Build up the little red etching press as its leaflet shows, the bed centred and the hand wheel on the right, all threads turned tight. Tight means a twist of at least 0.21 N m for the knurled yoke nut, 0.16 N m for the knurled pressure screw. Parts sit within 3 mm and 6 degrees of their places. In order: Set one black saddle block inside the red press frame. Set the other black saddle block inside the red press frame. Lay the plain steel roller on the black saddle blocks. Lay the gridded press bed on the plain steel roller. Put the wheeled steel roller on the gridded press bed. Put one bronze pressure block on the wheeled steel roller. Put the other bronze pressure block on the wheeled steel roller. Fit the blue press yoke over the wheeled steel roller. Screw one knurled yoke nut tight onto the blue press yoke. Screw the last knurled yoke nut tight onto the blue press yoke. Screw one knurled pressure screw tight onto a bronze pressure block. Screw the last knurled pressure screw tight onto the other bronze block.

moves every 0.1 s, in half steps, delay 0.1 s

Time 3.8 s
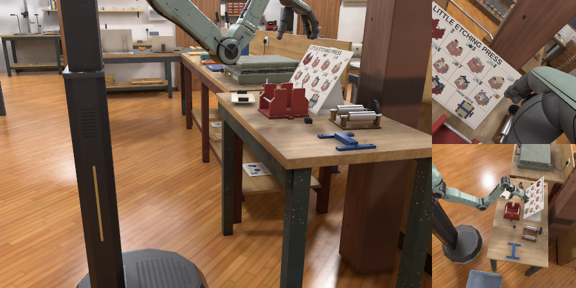C519 R582521660500600500596500527115t519487648i527625649m505626650r484626645e510532622

hold
B501500502
B503500506
B505500512
B507500518
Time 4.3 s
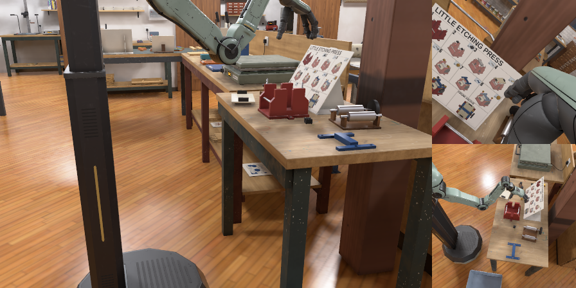C519 R582521663500600500596500529115t519487648i527625649m505626650r484626645e510532624

B510500525
R500500503 B513500530
B515500535
B517501541
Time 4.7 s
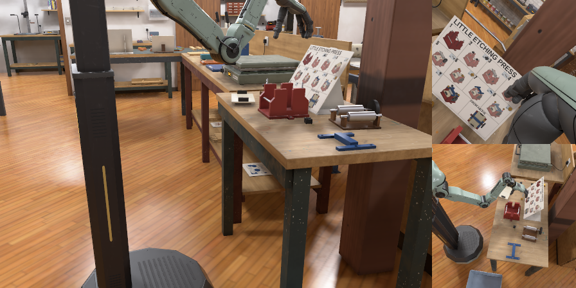C519 R579521678500600500593500537115t519487648i527625649m505626650r484626645e511532633

B520501546
R498500501 B522501549
B523501553
R500502503 B524501557
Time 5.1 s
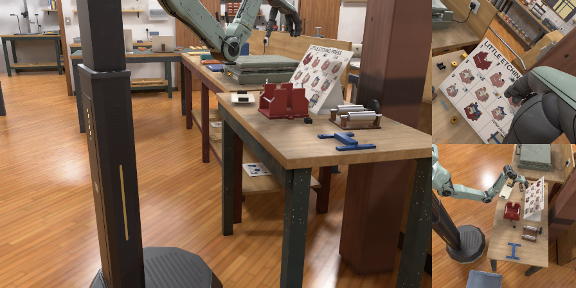C519 R571521704500600500586500551115t519487648i527625649m505626650r484626645e510532649

R498500501 B526502560
B527502564
B528502564
R498500501 B529502566
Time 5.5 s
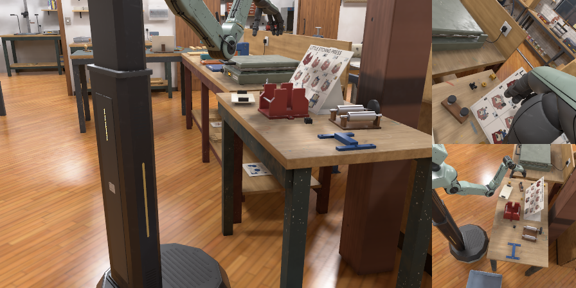C519 R555521735500600500575500567115t519487648i527625649m505626650r484626645e506532669

B529502567
B529502568
B530502568
B530502568
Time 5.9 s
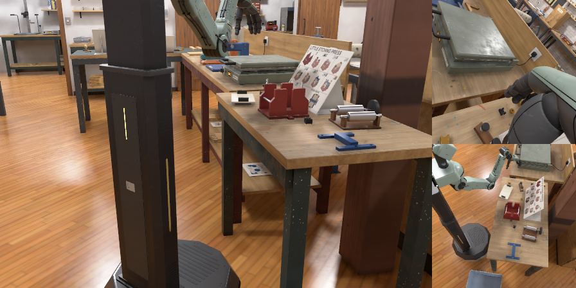C519 R532521764500600500559500581115t519487648i527625649m505626650r484626645e498532690

B529502567
B528502565
B527502563
B526502560
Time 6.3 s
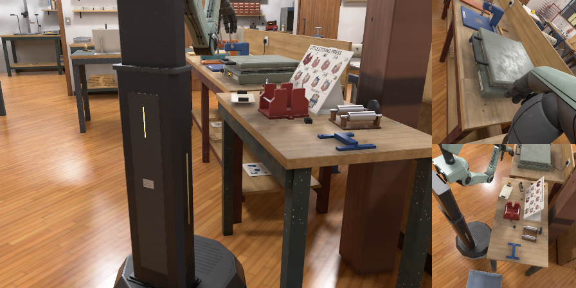C519 R504521787500600500541500591115t519487648i527625649m505626650r484626645e485532707

B525502557
B523502553
B521502549
R502498499 B520501545
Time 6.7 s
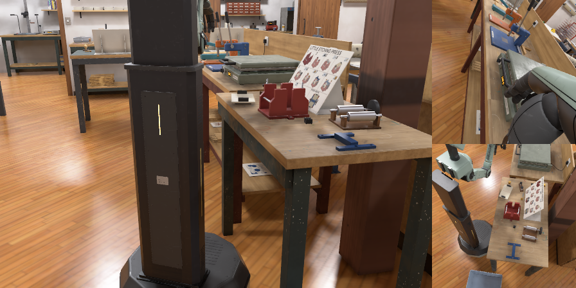C519 R477521801500600500526500597115t519487648i527625649m505626650r484626645e473532719

B518501541
B515501537
R502500499 B513501532
B511501525
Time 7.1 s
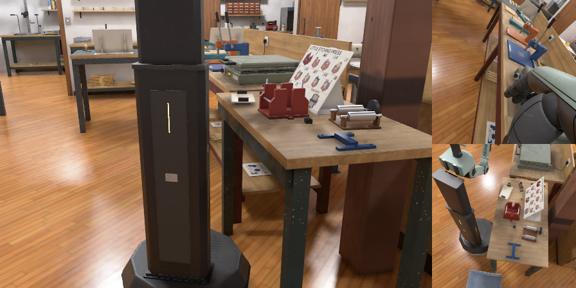C519 R459521809500600500514500599115t519487648i527625649m505626650r484626645e463532727

B509501520
B506501514
R504500499 B503501509
hold
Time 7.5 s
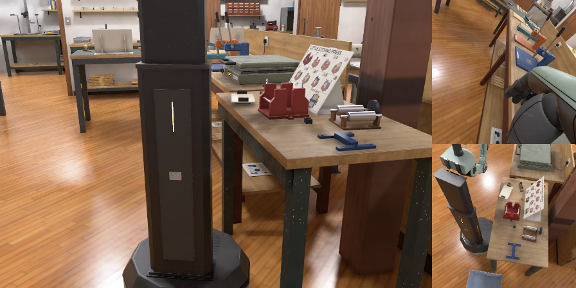C519 R452521811500600500510500599115t519487648i527625649m505626650r484626645e460532729

hold
hold
R498500501
hold
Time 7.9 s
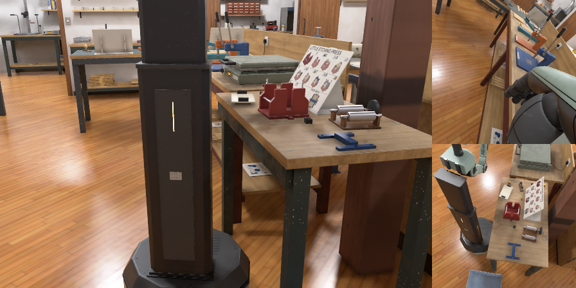C519 R451521811500600500510500600115t519487648i527625649m505626650r484626645e460532729

hold
hold
R520508496502502499500t500501500i500499500m500499500r500499500 B500500500
R544516493503506500500t500504501i500496501m500496500r500496500
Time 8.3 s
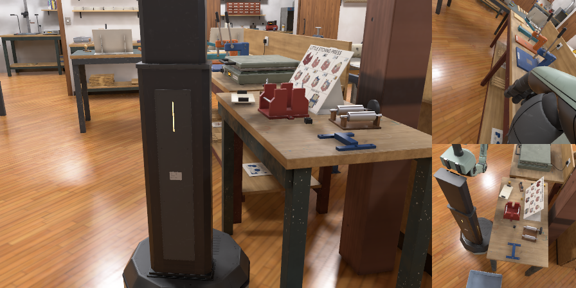C519 R453522810501600500510500599115t519488648i527625649m505626650r484626645e460533729

R572528488500512500500t500507501i500493501m500492500r500492500
R594536487499518498500t500509501i500491500m500490500r500490500
R606542485497522497500t500510500i500490500m500489500r500490500
R610542484497522497500t500511500i500490500m500490500r500490500
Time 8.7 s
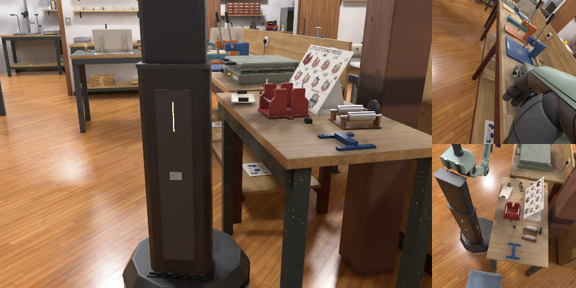C519 R472529808501600500523500597097t520498649i527613650m505614650r484615645e469539724

R610542484499524498500t500511500i500490500m500490500r500490500
R612544482500526497500t500510500i500490500m500489500r500489500
R612544482499528496500t500511500i500490500m500489500r500489500
R610544484499530496500t500510500i500490500m500489500r500489500
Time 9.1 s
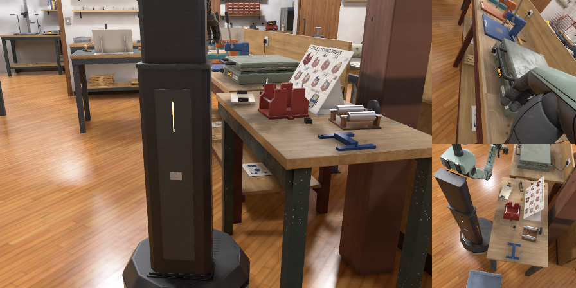C519 R497539803502600499541500591070t520512649i527600650m505600650r484601645e479544717

R609542485499530496500t500510500i500489500m500489500r500490500
R610544484499530496500t500509500i500489500m500489500r500490500
R612544485497532497500t500509500i500493500m500494500r500490500
R612544485497532497500t500508500i500495500m500495500r500495500
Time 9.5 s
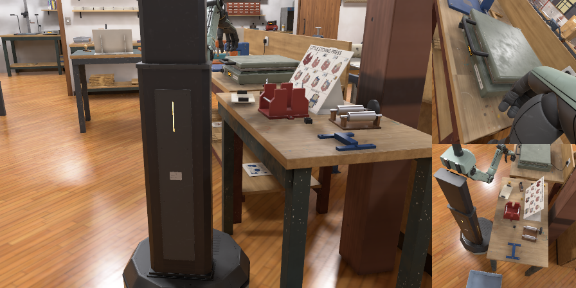C519 R521548800503600496561501579045t520524649i527587650m505587650r484587645e486546712

R612542485499532496500t500503500i500496500m500496500r500496500
R612544482499532496500t500499500i500499500m500499500
R612544482499532496500t500507498i500495499m500498499r500499500
R612542485499530496500t500502500i500499500m500499500
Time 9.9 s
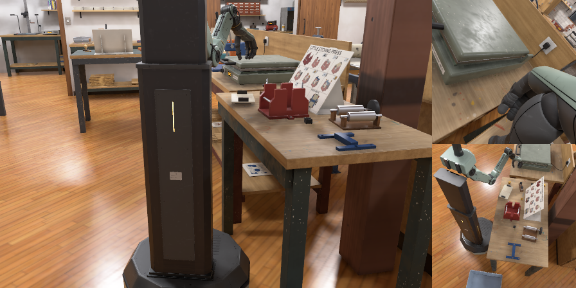C519 R546558796504600494579501562037t520528649i527583650m505584650r484584645e494546710

R612542485497530497500t500503500i500498500m500499500
R612542485497530497500t501508499i500495499m500497500
R612542485499528496500t500499500i500501500m500499500
R612544485499526496500
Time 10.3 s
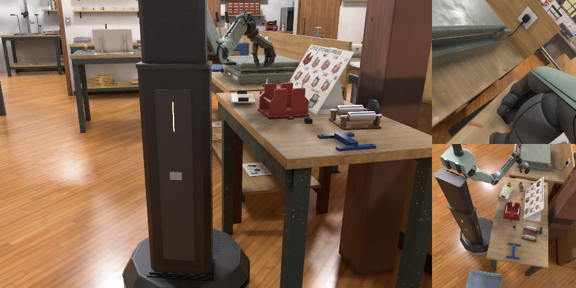C519 R571568792503600491590501543027t520534648i527579649m505582649r484584645e503542711

R610546486499526496500
R607546486499524496500m500501500
R593548488500520497500
R579550490500516497500
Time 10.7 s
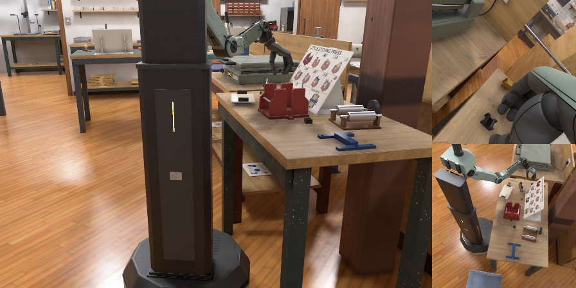C519 R594579788502599488597501526035t519529648i527583650m505583650r484584645e514533714

R559550494500512497500
R534546497500508497500
R513532499500504497500
hold
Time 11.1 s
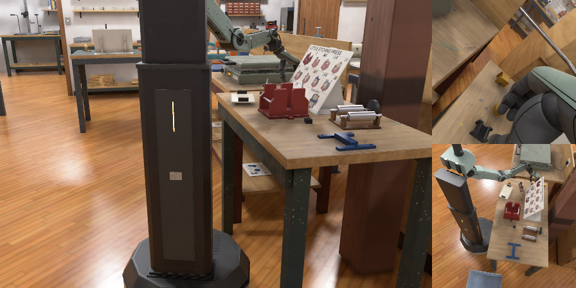C519 R603588787501599487598501519035t519529648i527583650m505583650r484584645e520527716

R498500504
hold
R500500500
R497512503
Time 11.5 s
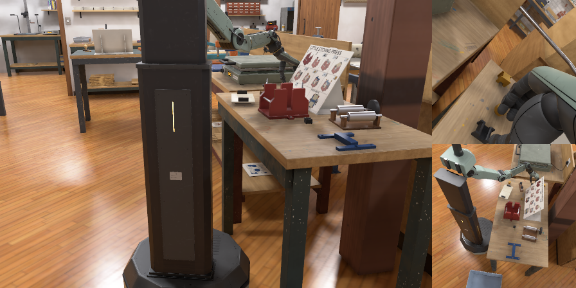C519 R603589787502599488598500519035t519529648i527583650m505583650r484584645e520527716

R490532506502498499500
R490544506
R494548502
R498534501
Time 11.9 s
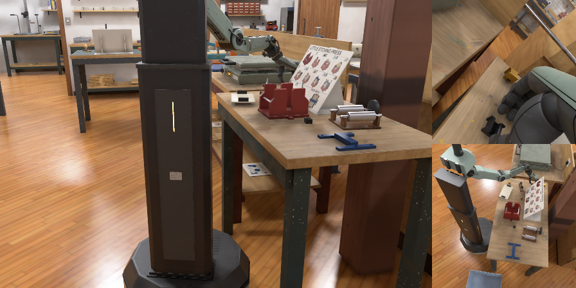C519 R601597788503599488598500520035t519529648i527583650m505583650r484584645e519527717

hold
hold
R500500500
hold
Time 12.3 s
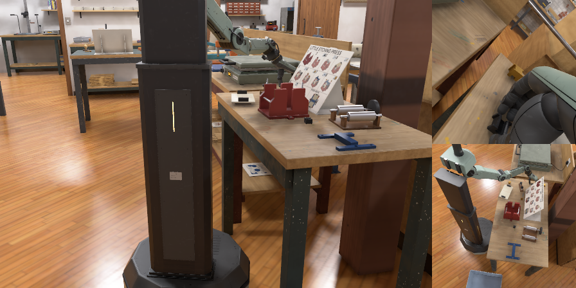C519 R601599788503599488598500520035t519529648i527583650m505583649r484584645e519527717

Rt500501500i500499500m500498500
Rt501511500i500493500m500493501
hold
Ri500493500m500492500
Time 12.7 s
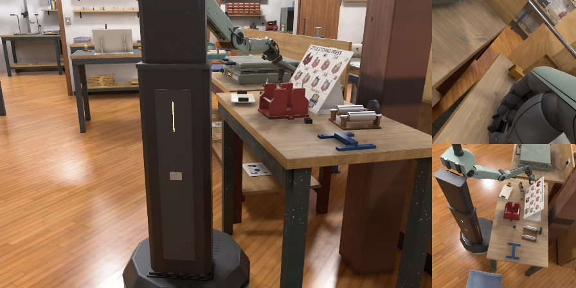C519 R602599788503599488598500520022t520537649i527578650m505577651r484584645e519527717

Rt500506500i500493500m500493499
Rt501508499m500490498
Rt501513498i501493500m500490497
Rt501516497i501491499m500489497
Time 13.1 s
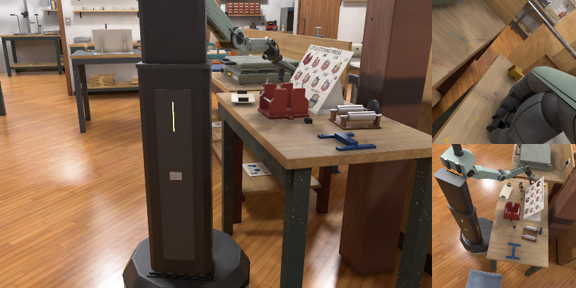C519 R602599788503599489598499520018t521537650i527575651m505573651r484584645e519526717

Rt501520495i500488497m500489495
Rt500518495i499489497
Rt499517495i499490497m501491495
hold
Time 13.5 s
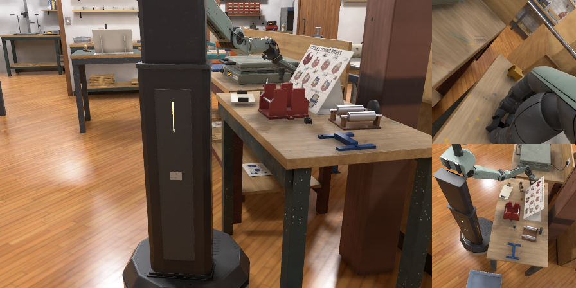C519 R602598788503599489598499520017t520537650i528574652m504571650r484584645e519526717

R499504498
hold
hold
R499500498
R499488498e500484500
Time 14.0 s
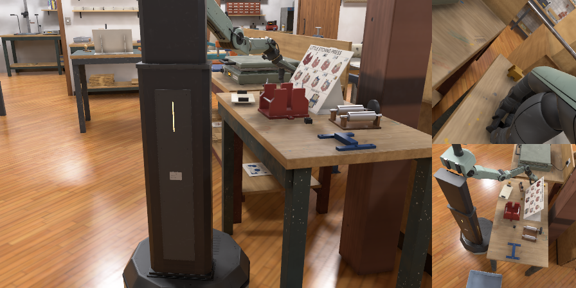C519 R602598788503599489598499520017t520537650i528574652m505572650r484584645e519527717

R499472498e501466502
R500456500e501456502
R500446500e500458500
R500446500e499460498
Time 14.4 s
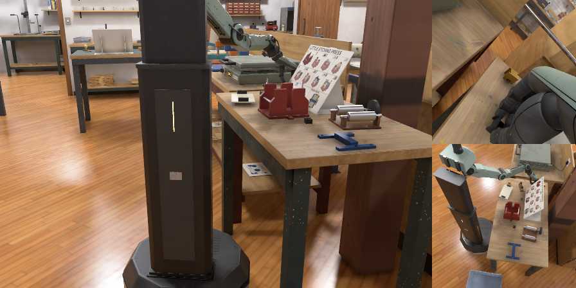C519 R601591788503599488598500520017t520537650i528574652m505571650r484584645e519519717

R500452500e500460500
R500460500e500458500
R500458500e500458500
R499458498e500458500
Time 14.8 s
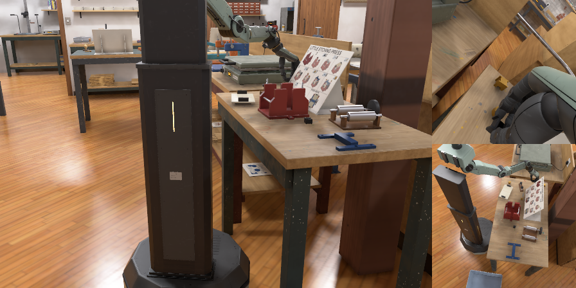C519 R602581788503599488598499520017t520537650i528574652m505571650r484584645e519510717

R499458498e500456500
R500458500e501454502
R500462500e501454502
R500476500e503460503
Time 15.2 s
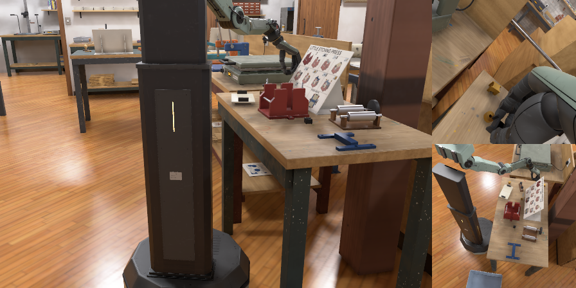C519 R602572788503599489598499520017t520537650i528574652m505571650r484584645e519500717

R500490500
hold
hold
hold
